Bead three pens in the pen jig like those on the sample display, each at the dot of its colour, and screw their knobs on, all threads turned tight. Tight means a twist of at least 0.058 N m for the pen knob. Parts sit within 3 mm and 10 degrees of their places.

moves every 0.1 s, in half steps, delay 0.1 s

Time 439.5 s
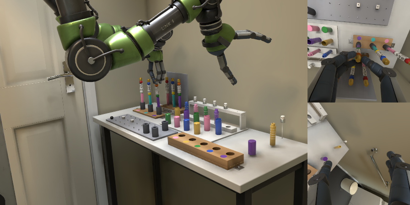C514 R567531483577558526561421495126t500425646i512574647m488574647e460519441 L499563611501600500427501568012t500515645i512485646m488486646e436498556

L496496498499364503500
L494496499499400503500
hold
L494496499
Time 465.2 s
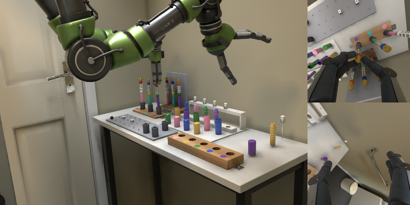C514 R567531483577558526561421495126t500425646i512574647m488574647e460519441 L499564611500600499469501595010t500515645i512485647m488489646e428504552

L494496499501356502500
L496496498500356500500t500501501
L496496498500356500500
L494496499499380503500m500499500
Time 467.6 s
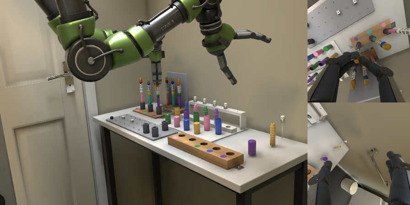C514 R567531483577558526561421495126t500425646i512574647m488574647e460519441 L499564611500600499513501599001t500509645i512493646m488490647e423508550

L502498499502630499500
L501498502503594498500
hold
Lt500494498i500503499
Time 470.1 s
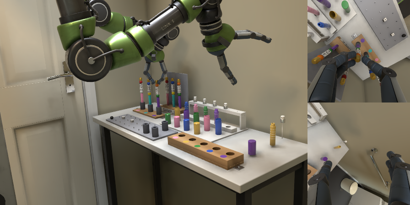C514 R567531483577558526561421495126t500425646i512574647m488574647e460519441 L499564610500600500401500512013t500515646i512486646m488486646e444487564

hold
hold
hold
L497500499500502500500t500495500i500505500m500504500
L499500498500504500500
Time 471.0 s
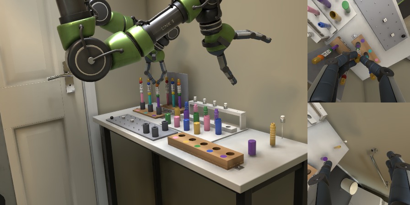C514 R567531483577558526561421495126t500425646i512574647m488574647e460519441 L499564610500600500401500515004t500511646i512490647m488489647e444487563

L496500501499590498500t500493497i500505498m500504498
L498498501502614499500t500490496i500507497m500505497
L498498501502630499500t500493497m500505498
L498498501503634501500t500493497m500505498
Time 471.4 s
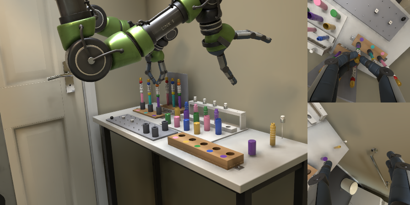C514 R567531483577558526561421495126t500425646i512574647m488574647e460519441 L499564611501600499420501560002t500509645i512490646m488490646e436497557

L498498501503636501500
L498498501503636501500
L500498500502636499500
L500498500502636499500
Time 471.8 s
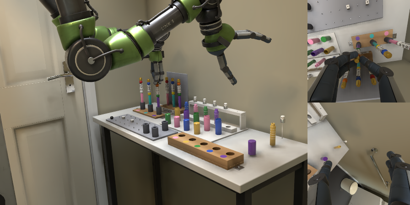C514 R567531483577558526561421495126t500425646i512574647m488574647e460519441 L499564611500600499484501599002t500509645i512490646m488490646e425506551

L500498500502636499500
L500498500502630499500
L501496502503594498500
hold
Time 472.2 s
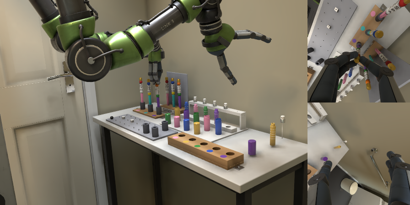C514 R567531483577558526561421495126t500425646i512574647m488574647e460519441 L499564610499600499549501587002t500509645i512490646m488490646e418510549

L498498501501520497500
hold
hold
hold
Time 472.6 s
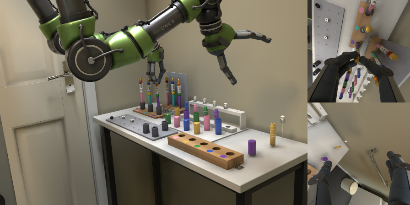C514 R567531483577558526561421495126t500425646i512574647m488574647e460519441 L500564611500600500568500574002t500509645i512490646m488490646e416511549

hold
L497498499500480500500t500497499i500503499m500503499
L497498499500456500500t500501500i500501500m500501500
L496498498498420501500t500502500i500498500m500498500
L494498499498390501500t500502500i500497500m500497500
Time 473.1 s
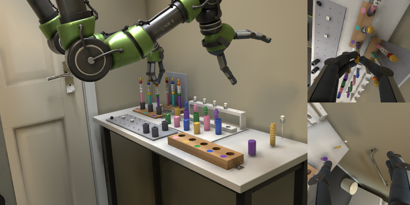C514 R567531483577558526561421495126t500425646i512574647m488574647e460519441 L500564611500600500557500582004t500511645i512490646m488490646e417510549

L494498499501368502500t500502500i500497500m500496500
L496498501503358501500i500497500
L496498501503356501500
L496496501503356501500t500502500m500501500
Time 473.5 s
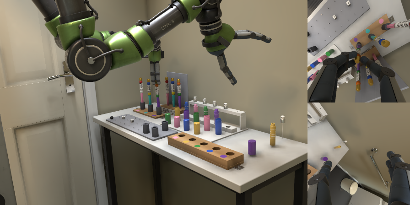C514 R567531483577558526561421495126t500425646i512574647m488574647e460519441 L499564611500600499489501599010t500513645i512487646m488486646e427505551

L496496501501356502500t500502500m500501500
L496496498501356502500t500502500m500500501
L496496498498356501500m500499500
L495496496499362503500
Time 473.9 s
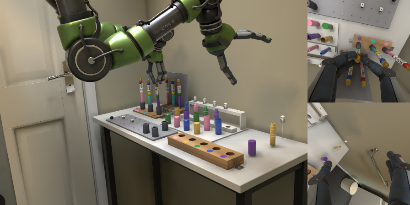C514 R567531483577558526561421495126t500425646i512574647m488574647e460519441 L499564611501600500427501568012t500515645i512486646m488486646e436497556

L494496499499400503500
hold
L494496499500480500500
hold
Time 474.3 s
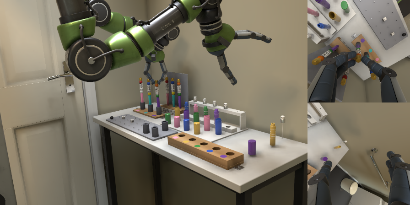C514 R567531483577558526561421495126t500425646i512574647m488574647e460519441 L499564610500600500401500512013t500515646i512486646m488485646e444486564

hold
hold
L497500499500502500500t500495500i500504500m500504500
L497498499500504500500
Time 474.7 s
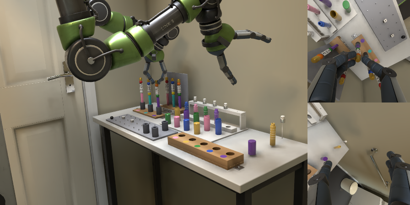C514 R567531483577558526561421495126t500425646i512574647m488574647e460519441 L498564610500600500401500511012t500515646i512486646m488485646e444486564

L496498498500506500500t500495500i500504500m500504500
L496498498500510500500t500500499i500500501m500504500
L497498499500532500500t500501500i500499500m500504501
L498498501500558500500m500504501
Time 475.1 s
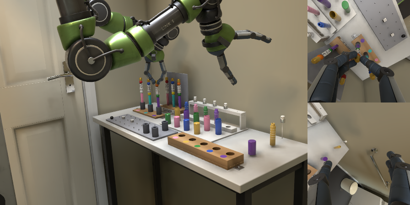C514 R567531483577558526561421495126t500425646i512574647m488574647e460519441 L498564610500600500401500514006t500511646i512488647m488489646e444487564

L500498500502592499500t500497500i500503499m500500499
L500498500502614499500t500493497i500506498m500501498
L500500500502628499500m500502498
L498498501500634500500i500506498
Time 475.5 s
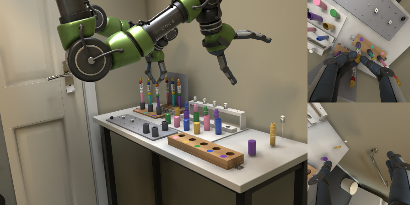C514 R567531483577558526561421495126t500425646i512574647m488574647e460519441 L499564611501600500415501553004t500511645i512488647m488492646e439494559

L498498501500636500500t500495498i500506498m500503499
L498498501502636499500t500495498i500507497m500504498
L500498500502636499500t500494497i500507497
L500498500503636498500
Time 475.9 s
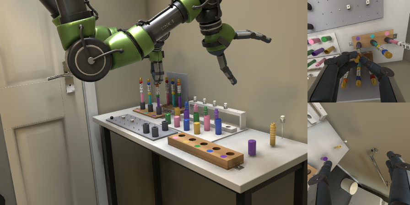C514 R567531483577558526561421495126t500425646i512574647m488574647e460519441 L499564611500600499484501599002t500510644i512489646m488493645e425506551

L500498500502636499500t500494498
L500498500503630498500
L501496502503594498500
hold
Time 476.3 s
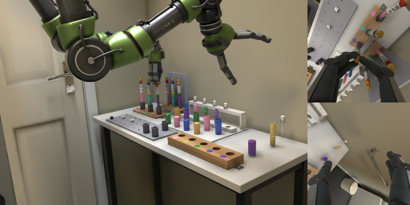C514 R567531483577558526561421495126t500425646i512574647m488574647e460519441 L500564611499600499556501583001t500509644i512490646m488493645e417510549

Lt500495498i500506498m500502499
Lt500496499i500505499m500501500
L497498499500502500500
Li500505498
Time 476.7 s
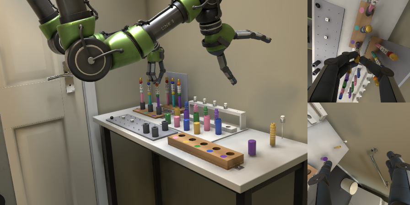C514 R567531483577558526561421495126t500425646i512574647m488574647e460519441 L500564611500600500567500574002t500510645i512489647m488492646e416511549

Li500506498m500503499
hold
L496500498500490500500t500498499i500503499m500501500
L496500498500470500500t500499500i500499500m500499500
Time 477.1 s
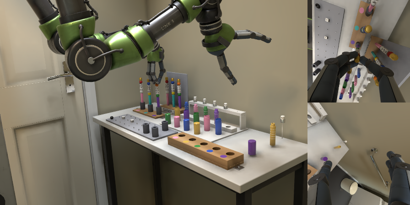C514 R567531483577558526561421495126t500425646i512574647m488574647e460519441 L500564611500600500567500574002t500510645i512490647m488493646e416511549

L496500498500440500500t500501500i500498500m500498500
L494498499500404500500t500503500i500497500m500497500
L496498501500378500500t500504500i500497500m500496500
L496498501500362500500i500497500
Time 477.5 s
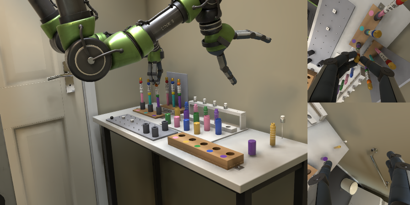C514 R567531483577558526561421495126t500425646i512574647m488574647e460519441 L499564611500600499528501596007t500513645i512487647m488490646e420509549

L497496502502358499500
L497496499502356499500t500501500m500498500
L497496499501356502500t500501500i500501500
L496496498501356502500t500501500i500501500
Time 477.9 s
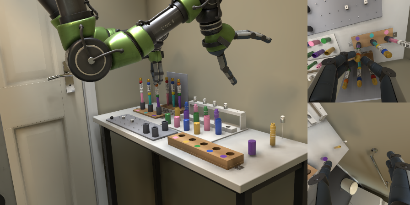C514 R567531483577558526561421495126t500425646i512574647m488574647e460519441 L499564611501600499451501587012t500515645i512485647m488487646e431502553

L496496498499356503500m500499501
L496496498501356502500
L494496499499380503500
L494496499499422503500
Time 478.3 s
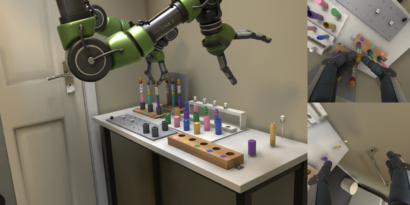C514 R567531483577558526561421495126t500425646i512574647m488574647e460519441 L499564610501600500403501526012t500515645i512486647m488486647e443489562

hold
hold
hold
L496498498
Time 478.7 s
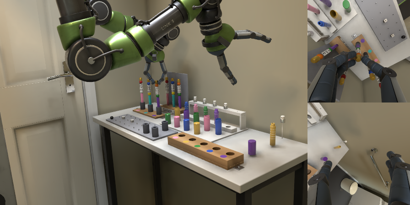C514 R567531483577558526561421495126t500425646i512574647m488574647e460519441 L499564610500600500401500510012t500515645i512486647m488486647e445486565

hold
hold
L495498496502516499500t500503500i500497500m500497500
L493498493502530499500
L493498493502542499500
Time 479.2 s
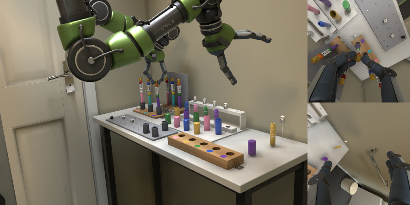C514 R567531483577558526561421495126t500425646i512574647m488574647e460519441 L499564610500600500401500514015t500516645i512485647m488485647e443488563

L495498496500546500500
L496498498500546500500
L498498501500548500500
L497500499500548500500
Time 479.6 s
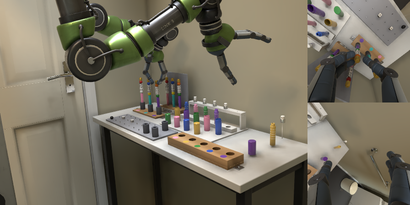C514 R567531483577558526561421495126t500425646i512574647m488574647e460519441 L498564610500600500407500536018t500518645i512483647m488483647e441492560

L498498501500548500500
L497500499500546500500
L498498501502546499500
L498498501502546499500
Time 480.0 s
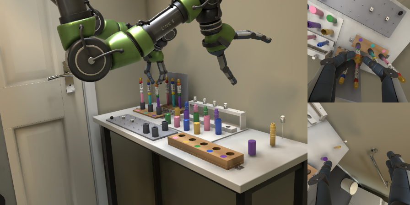C514 R567531483577558526561421495126t500425646i512574647m488574647e460519441 L498564610500600500419500559018t500518645i512483647m488483647e437496557

L500498500502546499500
L500498500500546500500
L499500498500546500500
L497500499500548500500
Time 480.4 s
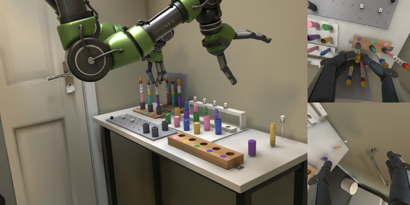C514 R567531483577558526561421495126t500425646i512574647m488574647e460519441 L498564610500600500440500580018t500518645i512483647m488483647e433501554

L498498501502548499500
L498498501502548499500
L500498500500546500500
L499500498500546500500
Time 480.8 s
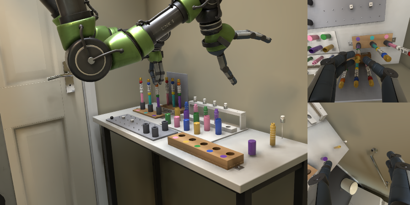C514 R567531483577558526561421495126t500425646i512574647m488574647e460519441 L498564610500600500461500592018t500518645i512483647m488483647e429503552

L500500500500544500500
L497510499499532498500
L498520501
L497532499
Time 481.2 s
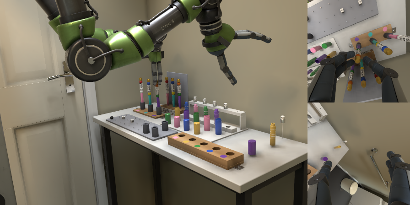C514 R567531483577558526561421495126t500425646i512574647m488574647e460519441 L499565610500600500485500599018t500518645i512483647m488483647e426506550

L498538501
L500536500
L500532500
L499522498
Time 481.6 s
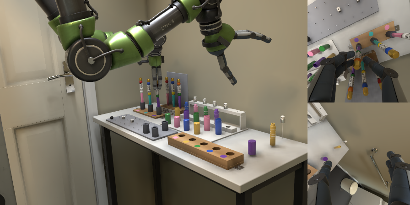C514 R567531483577558526561421495126t500425646i512574647m488574647e460519441 L499571610500600499487501599018t500518645i512483647m488483647e426506551

L497512499
L497504499502500499500
hold
hold
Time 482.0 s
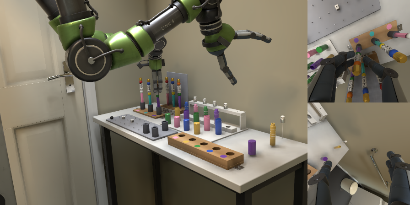C514 R567531483577558526561421495126t500425646i512574647m488574647e460519441 L499573610500600500487500599018t500518645i512483647m488483647e426506551

hold
Lt500496500i500505500m500505500
Lt500495500i500506500m500506500
Lt500495500
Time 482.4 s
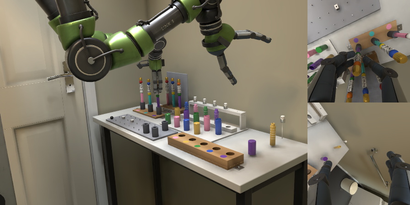C514 R567531483577558526561421495126t500425646i512574647m488574647e460519441 L499573610500600500487500599013t500515646i512486647m488486647e426506551

Lt500495500i500506500m500506500
Lt500495500i500506500m500506500
Lt500499500i500506500m500506500
Lt500497499i500503499m500502499
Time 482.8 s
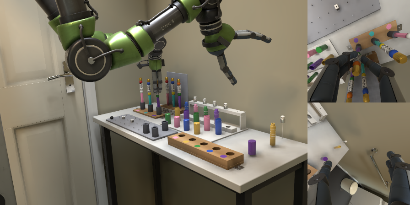C514 R567531483577558526561421495126t500425646i512574647m488574647e460519441 L499573610500600500487500599005t500512646i512490648m488490648e426506551

Lt500495497i500503497m500503497
Lt500494497i500502498m500502498
Lt500493497i500505498m500505498
Lt500494499
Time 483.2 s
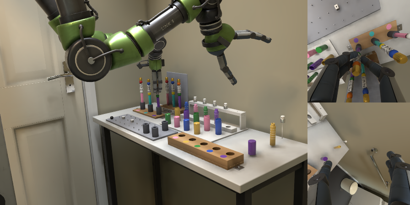C514 R567531483577558526561421495126t500425646i512574647m488574647e460519441 L499573610500600500487500599004t500512645i512490647m488490647e426506551

L500498500500506500500
L501498502500512500500
L501498504500516500500
L501498504500518500500
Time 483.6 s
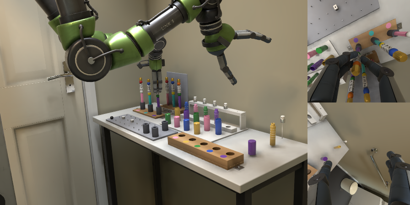C514 R567531483577558526561421495126t500425646i512574647m488574647e460519441 L499573611500600500492500600004t500512646i512490647m488491647e426506551

hold
hold
hold
hold
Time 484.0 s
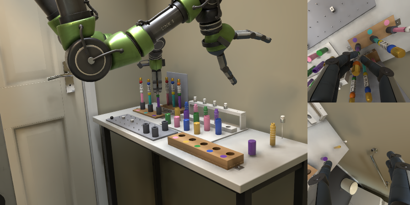C514 R567531483577558526561421495126t500425646i512574647m488574647e460519441 L499573611500600500497500600004t500512646i512490647m488491647e425506551

hold
Lt500497499i500503499m500502499
Lt500501500i500499500m500499500
Lt500502500i500498500m500498500
Lt500503500i500497500m500497500
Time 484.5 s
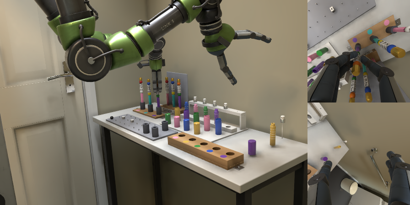C514 R567531483577558526561421495126t500425646i512574647m488574647e460519441 L499573611500600500497500600007t500513646i512489647m488489647e425506551

Lt500504500i500496500m500496500
Lt500506500i500494500m500493500
Lt500504499m500495499
Li500497499
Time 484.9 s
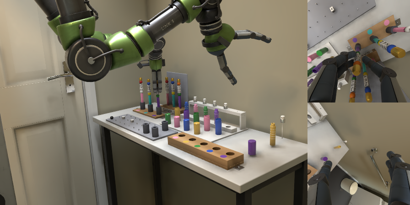C514 R567531483577558526561421495126t500425646i512574647m488574647e460519441 L499573611500600500497500600017t500518646i512484647m488484647e425506551

hold
hold
L497488499
L497470499
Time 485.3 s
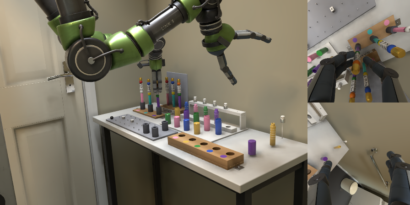C514 R567531483577558526561421495126t500425646i512574647m488574647e460519441 L499573611500600500497500600019t500519645i512483646m488483646e425506551

L497454499t500499500
L499450498
L499458498
L499470498
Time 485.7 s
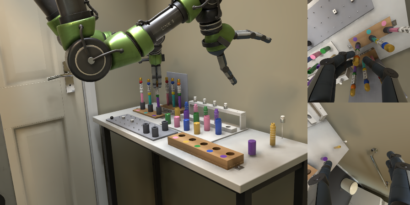C514 R567531483577558526561421495126t500425646i512574647m488574647e460519441 L499566611500600500497500600018t500518645i512483646m488483646e425506550

hold
hold
L497496499
hold
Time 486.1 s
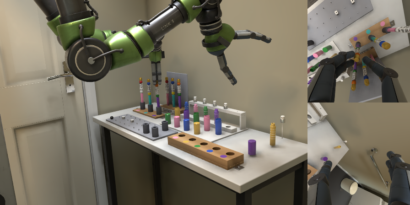C514 R567531483577558526561421495126t500425646i512574647m488574647e460519441 L499564611500600500497500600018t500518645i512483646m488483646e425506550

hold
L497498499500498500500
L496498498500482500500t500499500i500501500
L494498499500458500500t500496498i500503499m500502499
L493498497500420500500t500499500i500501500m500500501
L493498497500386500500t500497499i500502499m500502499
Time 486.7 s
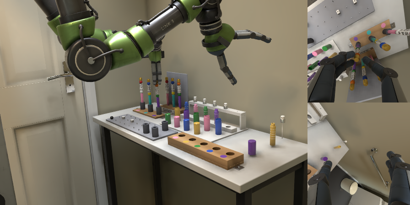C514 R567531483577558526561421495126t500425646i512574647m488574647e460519441 L499564611500600500489500599016t500517645i512483646m488483646e426506551

L495498496500364500500m500502500
L495498496500354500500t500500501i500501501
L496496498501352502500t500500501i500500501m500501500
L494496499499358503500t500498500i500502500m500502500
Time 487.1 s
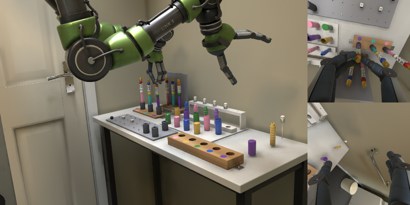C514 R567531483577558526561421495126t500425646i512574647m488574647e460519441 L499564610501600500422501562013t500515645i512485646m488485646e438495558

L494494499499398503500t500499500i500501500m500500501
L493496497499442503500t500501500m500500501
hold
hold
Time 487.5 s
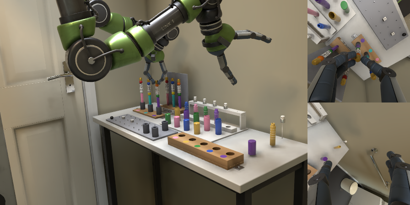C514 R567531483577558526561421495126t500425646i512574647m488574647e460519441 L498564610500600500401500512012t500514645i512486646m488485647e444487564

hold
L497498499
L497498499500502500500t500496500i500505500m500505500
L496498498499504498500
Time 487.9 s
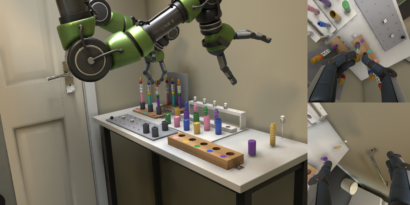C514 R567531483577558526561421495126t500425646i512574647m488574647e460519441 L498564610500600500401500511012t500515645i512486647m488486647e444486564

L498496497499506498500t500496500i500505500m500506500
L498498497502506499500t500496500i500505500m500506500
L497498499502520499500t500501500i500500499m500506500
L498498501500544500500t500499499i500502499m500501499
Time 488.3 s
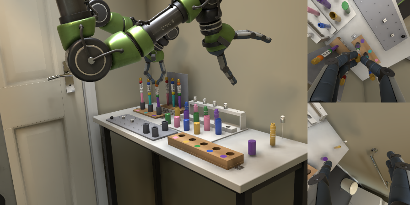C514 R567531483577558526561421495126t500425646i512574647m488574647e460519441 L498564610500600500401500515004t500512646i512490647m488492647e443488563

L499498503500576500500t500495498i500504498m500502498
L501498504500604500500t500492497i500506498m500502498
L499498503502622499500
L499498503502632499500m500504498
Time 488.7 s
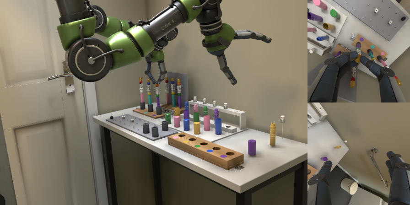C514 R567531483577558526561421495126t500425646i512574647m488574647e460519441 L499564611501600499420501561003t500511645i512490646m488492646e438495558

L498498501503636501500i500506498m500505498
L498498501503636501500t500493497i500507498
L500498500503636501500m500505498
L498498501502636499500
